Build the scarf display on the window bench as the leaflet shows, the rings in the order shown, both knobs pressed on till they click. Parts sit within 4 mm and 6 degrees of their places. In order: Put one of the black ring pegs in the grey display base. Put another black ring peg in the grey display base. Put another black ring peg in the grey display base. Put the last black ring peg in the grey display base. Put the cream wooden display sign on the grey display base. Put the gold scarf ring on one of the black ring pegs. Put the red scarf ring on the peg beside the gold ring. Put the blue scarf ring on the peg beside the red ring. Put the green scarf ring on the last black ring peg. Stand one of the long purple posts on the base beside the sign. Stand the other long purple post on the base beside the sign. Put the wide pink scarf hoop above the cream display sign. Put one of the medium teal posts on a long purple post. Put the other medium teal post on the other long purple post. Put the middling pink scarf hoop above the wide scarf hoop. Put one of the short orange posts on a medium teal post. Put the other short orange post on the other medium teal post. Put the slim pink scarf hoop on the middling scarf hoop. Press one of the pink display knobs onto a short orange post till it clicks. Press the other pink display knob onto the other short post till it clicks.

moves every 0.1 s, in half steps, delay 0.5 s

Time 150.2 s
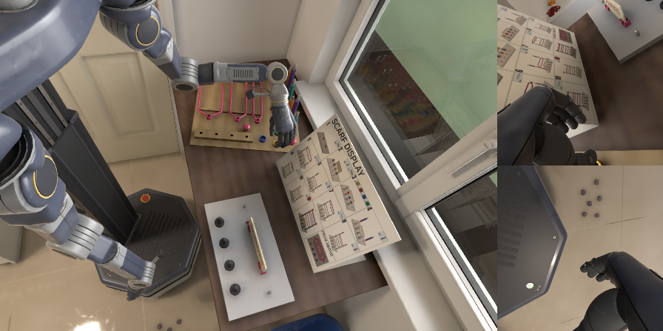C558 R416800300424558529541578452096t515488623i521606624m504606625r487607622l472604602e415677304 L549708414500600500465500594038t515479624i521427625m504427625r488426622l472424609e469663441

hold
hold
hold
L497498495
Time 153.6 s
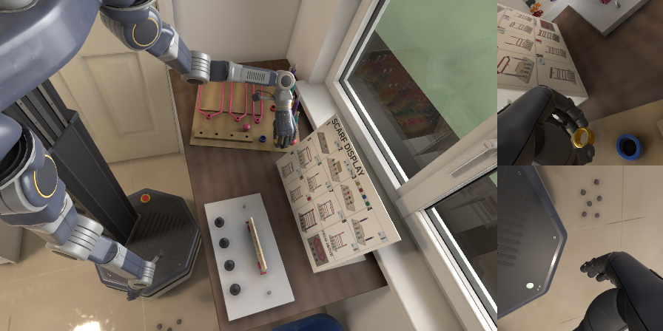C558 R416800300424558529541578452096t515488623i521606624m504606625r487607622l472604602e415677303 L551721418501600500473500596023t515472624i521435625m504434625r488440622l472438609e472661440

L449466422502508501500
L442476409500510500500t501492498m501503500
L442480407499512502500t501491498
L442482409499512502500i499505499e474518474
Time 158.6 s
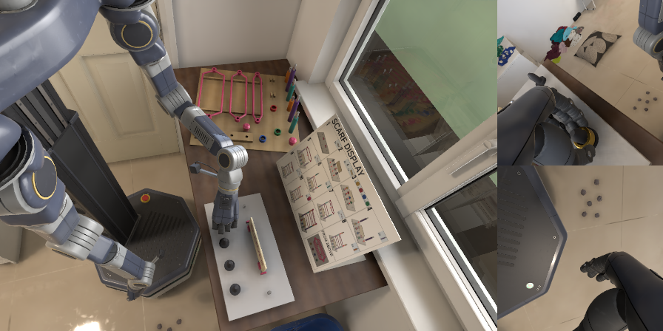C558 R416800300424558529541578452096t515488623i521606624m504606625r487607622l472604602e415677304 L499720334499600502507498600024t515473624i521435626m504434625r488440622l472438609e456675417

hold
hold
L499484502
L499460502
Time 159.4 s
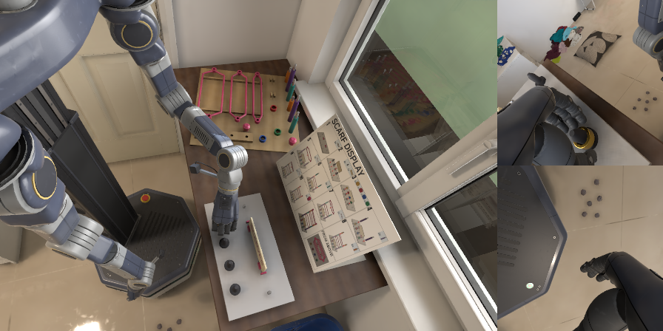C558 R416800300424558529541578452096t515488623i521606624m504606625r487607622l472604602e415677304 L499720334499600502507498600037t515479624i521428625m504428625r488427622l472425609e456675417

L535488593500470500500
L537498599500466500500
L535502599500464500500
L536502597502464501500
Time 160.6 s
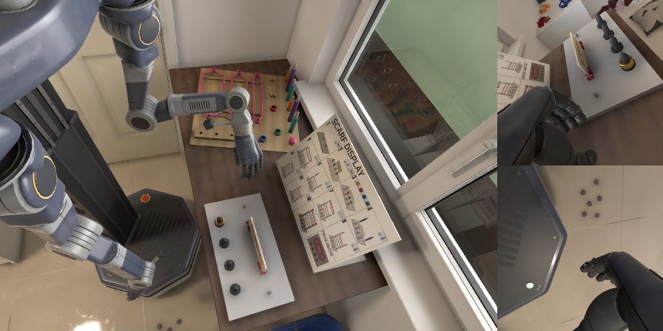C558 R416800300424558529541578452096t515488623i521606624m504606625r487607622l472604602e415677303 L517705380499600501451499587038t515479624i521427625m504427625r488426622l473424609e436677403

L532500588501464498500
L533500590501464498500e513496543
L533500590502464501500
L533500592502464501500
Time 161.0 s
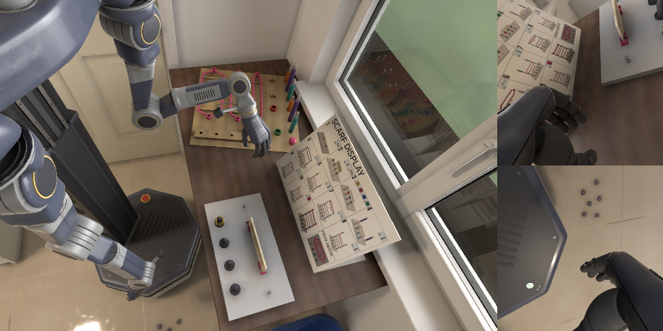C558 R416800300424558529541578452096t515488623i521606624m504606625r487607622l472604602e415677303 L524705398499600501431499572038t515479624i521427625m504427625r488426622l473424609e438677405

L535500593501464498500
L534500594501464498500
L536500597501464498500
L536500597501466498500
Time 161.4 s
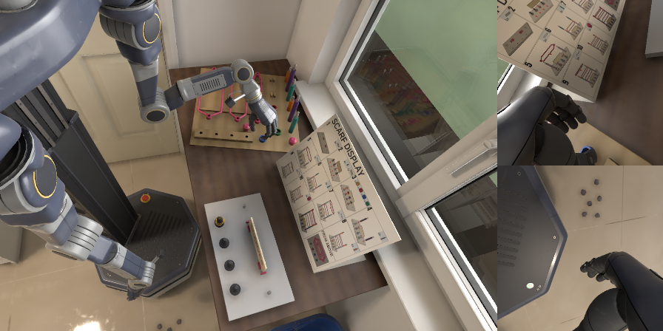C558 R416800300424558529541578452096t515488623i521606624m504606625r487607622l472604602e415677302 L533705420499600500412499547038t515479624i521427625m504427625r488426622l473424609e442676416

L534506594501468498500
L534516594502468499500e527480547
L525530573502474499500
L512544539501484498500
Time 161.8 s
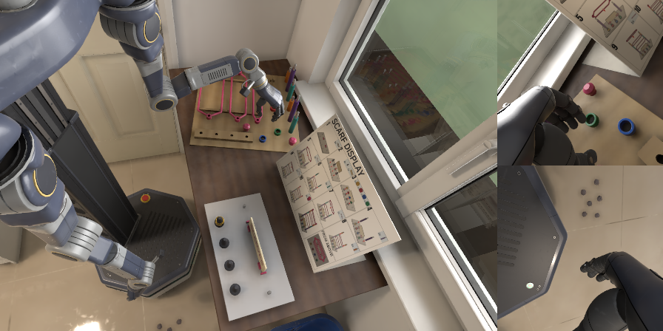C558 R416800300424558529541578452096t515488623i521606624m504606625r487607622l472604602e415677302 L541706441499600500402499520038t515479624i521427625m504427625r488426622l473424609e447674426

L503540511501492498500
L500518500
hold
hold
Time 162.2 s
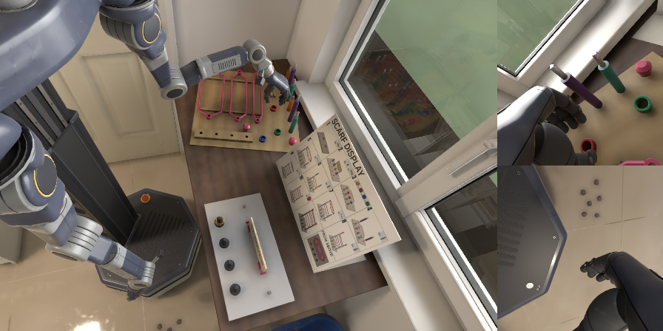C558 R416800300424558529541578452096t515488623i521606624m504606625r487607622l472604602e415677303 L548708460500600500400500498038t515479624i521427625m504427625r488426622l473424609e452670434

L496498499
L496508499
L497528495
L498538493
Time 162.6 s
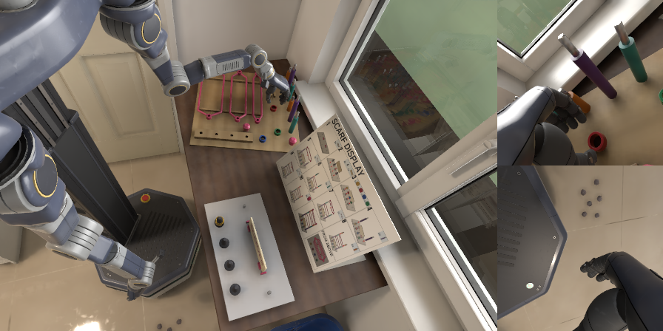C558 R416800300424558529541578452096t515488623i521606624m504606625r487607622l472604602e415677303 L551715466500600500401500490038t515479624i521427625m504427625r488426622l473424609e453670435

L499538498501500502500
L498528499
L498512499
hold
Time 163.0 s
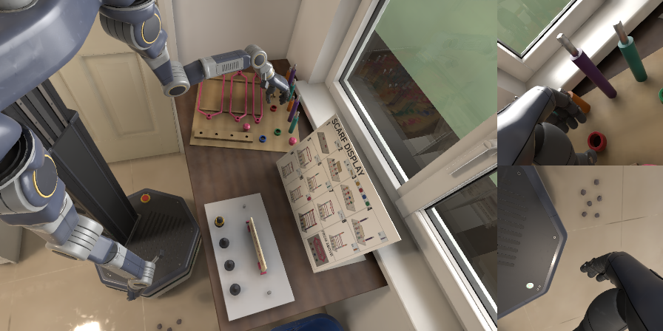C558 R416800300424558529541578452096t515488623i521606624m504606625r487607622l472604602e415677303 L550716466500600500400500490038t515479624i521427625m504427625r488426622l473424609e453670435

hold
Lt500495500i500505500m500505500r500505500l500505500
hold
Lt500495500i500505500m500505500r500505500
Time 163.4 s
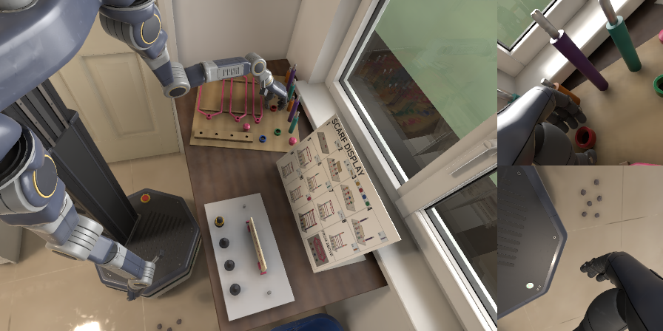C558 R416800300424558529541578452096t515488623i521606624m504606625r487607622l472604602e415677303 L550724466499600501400499490038t515479624i521427625m504427625r488426622l473424609e454670434

Lt500496500i500505500m500505500r500505500l500505500
Lt500496500i500505500m500505500r500505500l500505500
Lt500496500i500506500m500505500r500505500l500505500
Lt500499500i500501500m500501500r500505500l500506500
Lt500494498i500502499
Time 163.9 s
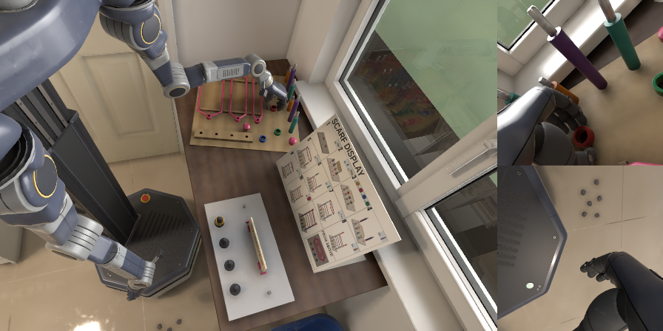C558 R416800300424558529541578452096t515488623i521606624m504606625r487607622l472604602e415677303 L550725465499600501400499490031t515476624i521430625m504430625r488430622l473428609e454670434

Lt501489497i500504498m500501499
Lt501488497i499506498m500503498
L498494499i499507498m500505498r500501500l500501500
L498488499
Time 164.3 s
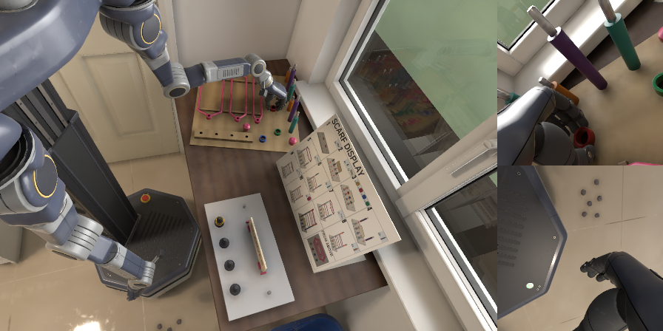C558 R416800300424558529541578452096t515488623i521606624m504606625r487607622l472604602e415677303 L550725465499600501400499490024t515474625i521435626m504435626r488436622l473433609e454670434

L498484499
L499482498
L498486499
L498492499
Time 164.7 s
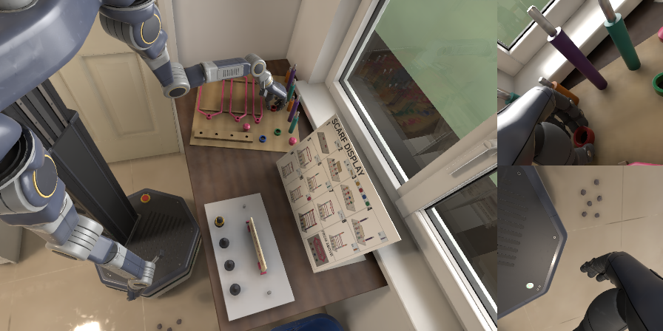C558 R416800300424558529541578452096t515488623i521606624m504606625r487607622l472604602e415677303 L550725465499600501400499490022t515472624i521435625m504434625r488440622l473438609e454670434

hold
hold
hold
hold
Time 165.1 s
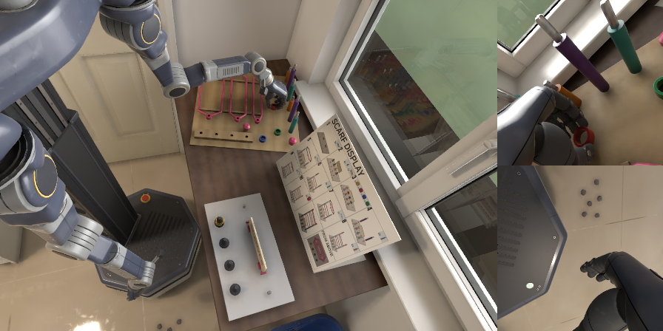C558 R416800300424558529541578452096t515488623i521606624m504606625r487607622l472604602e415677303 L550722465499600500400499490022t515472624i521435625m503435625r488440622l473439609e454670434

hold
L497498497
hold
L499498498
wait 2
L494474486500504500500
L488454468500508500500
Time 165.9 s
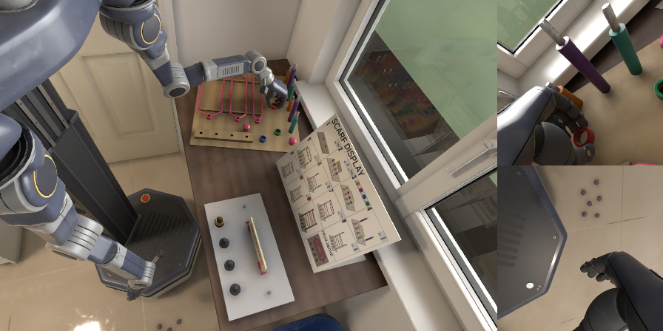C558 R416800300424558529541578452096t515488623i521606624m504606625r487607622l472604602e415677303 L550721465499600500400499490022t515472624i521435625m503435625r488440622l473439609e453671434

L478456438500514500500t500490497
L470470413500518500500
L469480402500520500500e467518454
L467486400498522499500e470514452
L467488400498522501500
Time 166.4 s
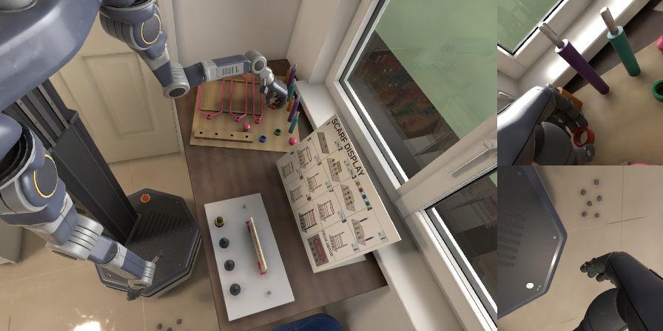C558 R416800300424558529541578452096t515488623i521606624m504606625r487607622l472604602e415677303 L550719464499600500400499491022t515472624i521435625m503435625r488440622l473439609e453671433

L467490400499524502500
L467490400500524500500
L467488400500524500500
L467488400499524502500
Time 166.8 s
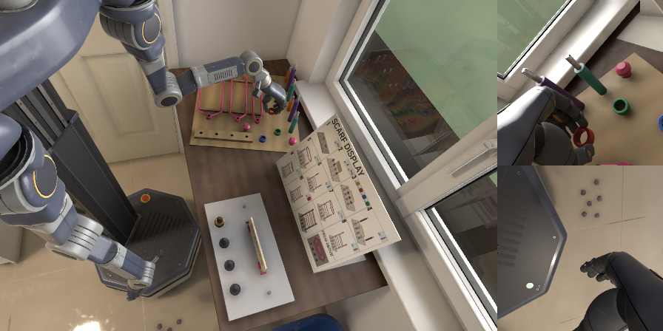C558 R416800300424558529541578452096t515488623i521606624m504606625r487607622l472604602e415677304 L544712447500600501400500504022t515472624i521435625m503435625r488440622l473439609e447674425

L467490402499526502500
L467490402498526501500
L467490402498526501500
L465490399500526500500
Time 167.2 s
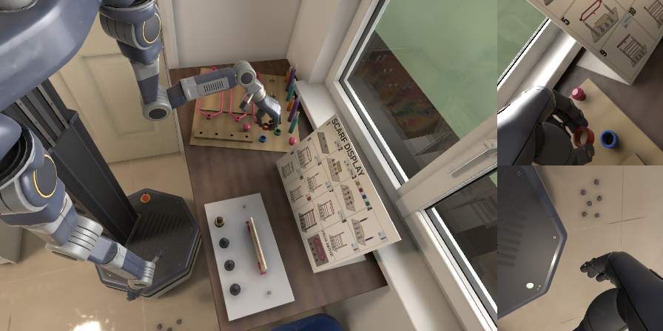C558 R416800300424558529541578452096t515488623i521606624m504606625r487607622l472604602e415677303 L537709421500600501403500524022t515472624i521435625m503435625r488440622l473439609e440677408

L465488399500524500500e479494471
L467488402499524502500e484496481
L468490404499526502500
L467490402498526501500
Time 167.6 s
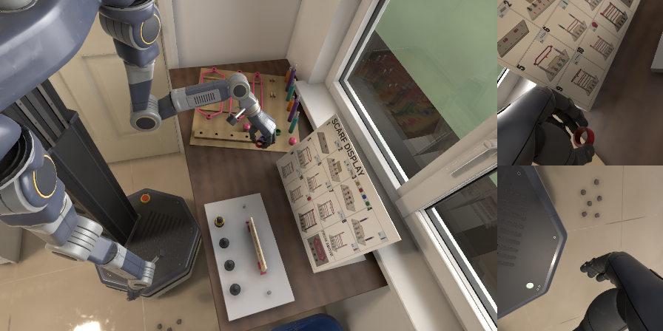C558 R416800300424558529541578452096t515488623i521606624m504606625r487607622l472604602e415677303 L530707402499600500409499540022t515472624i521435625m503435625r488440622l473439609e436677401

L467490402498524499500
L467488402498524499500
L467488402499524502500
L466490404499522502500
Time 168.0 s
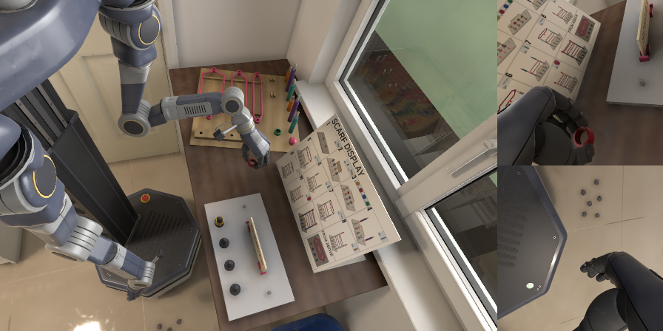C558 R416800300424558529541578452096t515488623i521606624m504606625r487607622l472604602e415677303 L523705379498600501418498557022t515472624i521435625m503435625r488440622l473439609e431676396

L468494406499522502500
L469492402498522501500
L470490398498520499500
L467500402498520499500
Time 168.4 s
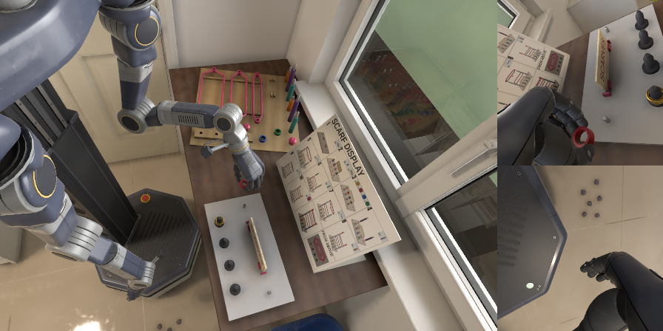C558 R416800300424558529541578452096t515488623i521606624m504606625r487607622l472604602e415677303 L516703357498600501431498572022t515472624i521435625m503435625r488440622l473439609e432676401

L471514411496518501500
L482534445496510501500
L493544479498506499500
L497530495
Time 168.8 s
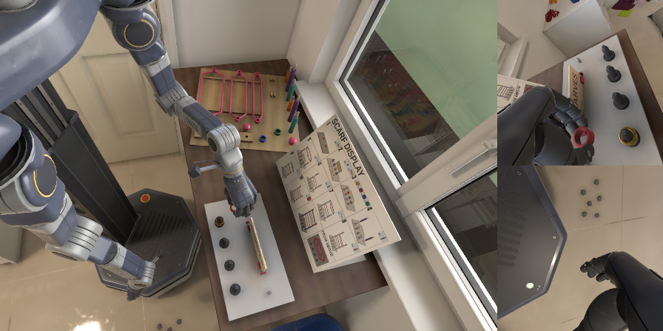C558 R416800300424558529541578452096t515488623i521606624m504606625r487607622l472604602e415677303 L508701332497600502446497584022t515472624i521435625m503435625r488440622l473439609e464673417

hold
hold
hold
hold
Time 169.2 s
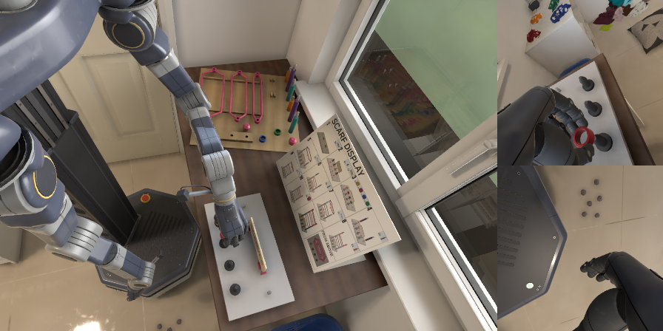C558 R416800300424558529541578452096t515488623i521606624m504606625r487607622l472604602e415677303 L503705317497600502456497590022t515472624i521435625m503435625r488440622l473439609e472670413

hold
L499498504
hold
L499500502
hold
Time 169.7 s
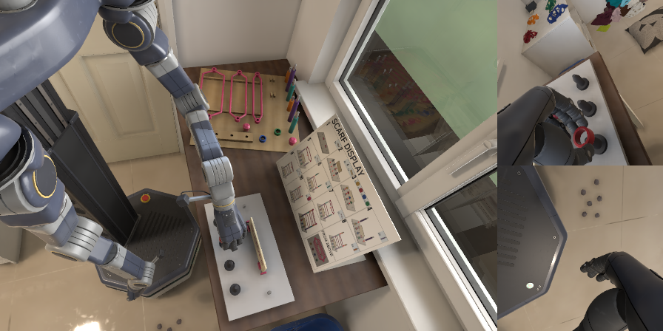C558 R416800300424558529541578452096t515488623i521606624m504606625r487607622l472604602e415677303 L503709316497600501457498590022t515472624i521435625m503435625r488440622l473439609e471671412

hold
L500508500501500498500
L502518501499500496500
L502524501
L499524502
L499524502
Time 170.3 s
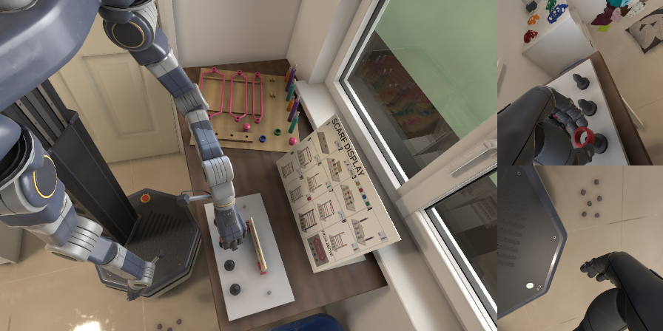C558 R416800300424558529541578452096t515488623i521606624m504606625r487607622l472604602e415677303 L503709316497600501457498590022t515472624i521435625m503435625r488440622l473439609e471671413

L499526502
L498522501
L498516501
L498512499
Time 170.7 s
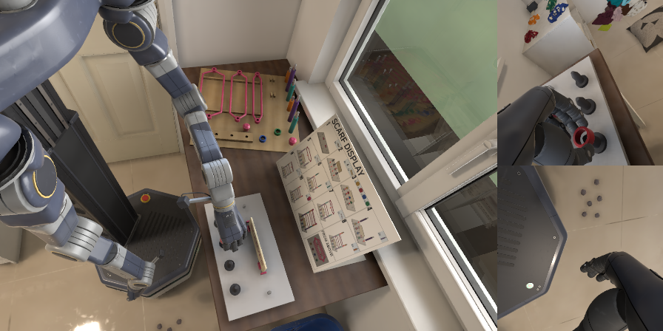C558 R416800300424558529541578452096t515488623i521606624m504606625r487607622l472604602e415677303 L504713316499600501457499590022t515472624i521435625m503435625r488440622l473439609e469672413

L498508499
hold
L499500502
hold
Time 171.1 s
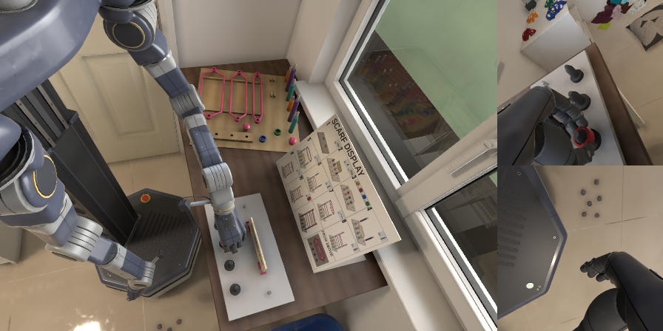C558 R416800300424558529541578452096t515488623i521606624m504606625r487607622l472604602e415677303 L504718316499600501457499590022t515472624i521435625m503435625r488440622l473439609e467672413

hold
hold
hold
Lt500492499i500506499
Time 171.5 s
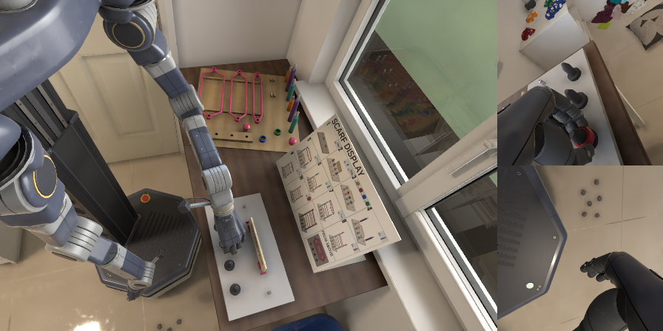C558 R416800300424558529541578452096t515488623i521606624m504606625r487607622l472604602e415677303 L504720316499600501457499590022t515472624i521435625m503435625r488440622l473439609e467672413

Lt500496499i500502499m500502499
Lt500501500i500499500m500499500
Lt500501500i500498500m500498500r500498500l500498500
Lt500503500i500497500m500497500r500496500l500496500
Lt500504500i500496500m500496500r500495500l500495500
Lt500505500i500494500m500494500r500490500l500488500
Lr500490500
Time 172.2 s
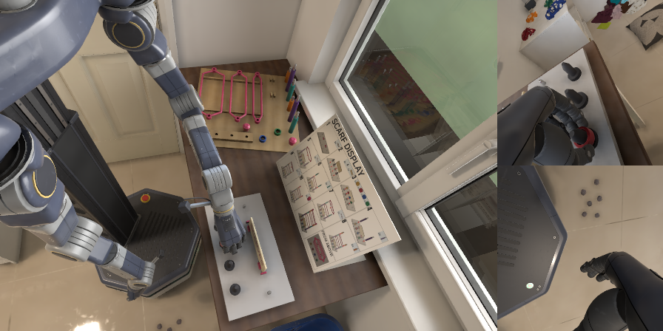C558 R416800300424558529541578452096t515488623i521606624m504606625r487607622l472604602e415677303 L504720316499600501457499590023t515473624i521435625m503435625r488440622l473439609e467672413

hold
hold
Lm501500500
L498478501
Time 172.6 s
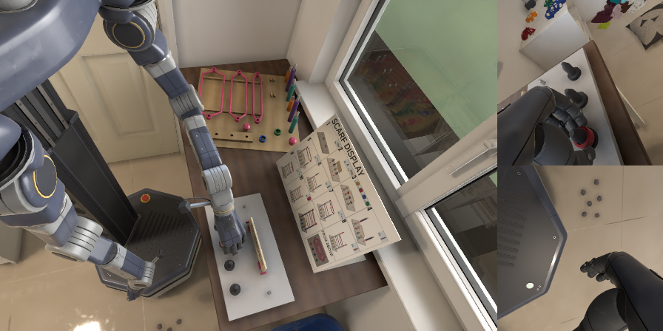C558 R416800300424558529541578452096t515488623i521606624m504606625r487607622l472604602e415677303 L504720316499600501457499590032t515477624i521430625m503430625r488434622l473432610e467672413

L499452502r500499500l500499500
L504438516
L507436533e505496518
L516452562500502500500
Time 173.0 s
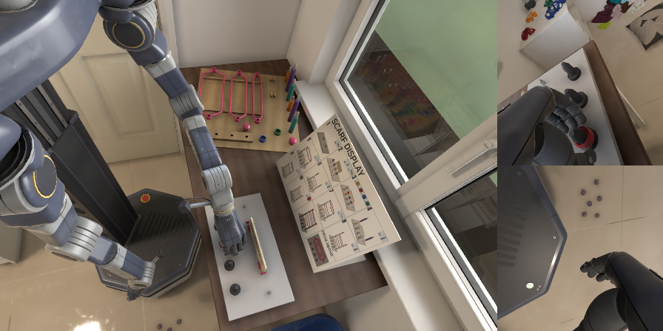C558 R416800300424558529541578452096t515488623i521606624m504606625r487607622l472604602e415677303 L504720316499600501457499590037t515479624i521427625m504427625r488427622l473425609e467672413

L526476588500504500500
L529492599500506500500
L530500602500506500500
L530502602502506501500e449506513
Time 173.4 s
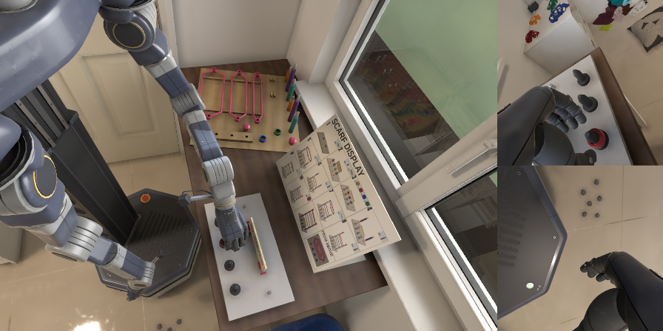C558 R416800300424558529541578452096t515488623i521606624m504606625r487607622l472604602e415677303 L505710319500600501457499590037t515479624i521427625m504427625r488426622l473424609e468672413

L530502602502506501500e465502513
L530502602e477500516
Re500500500 L530502602500504500500e487496523
L530502604500506500500
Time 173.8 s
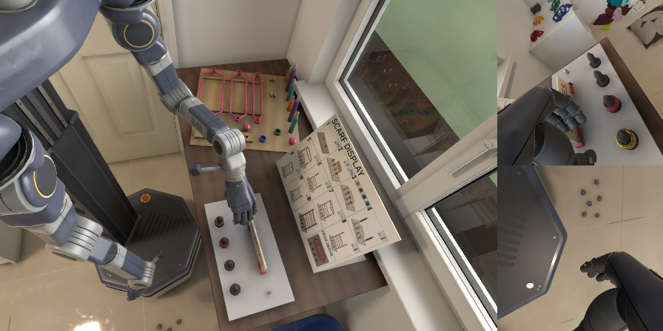C558 R416800300424558529541578452096t515488623i521606624m504606625r487607622l472604602e415677303 L511705338500600500459500591037t515479624i521427625m504427625r488426622l473424609e457674420

L530502602500506500500
L530502602502506501500
L530500602502504501500
L531500600500504500500
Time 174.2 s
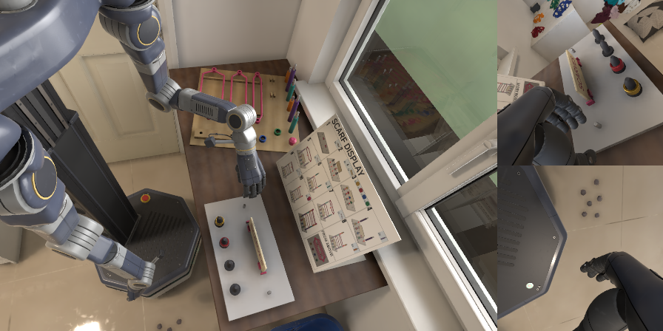C558 R416800300424558529541578452096t515488623i521606624m504606625r487607622l472604602e415677304 L518705360500600500463500593037t515479624i521427625m504427625r488426622l473424609e448675422

L529502599500504500500
L529502599500504500500e522472550
L529502599500504500500e526470551
L529510599500504500500e526472542
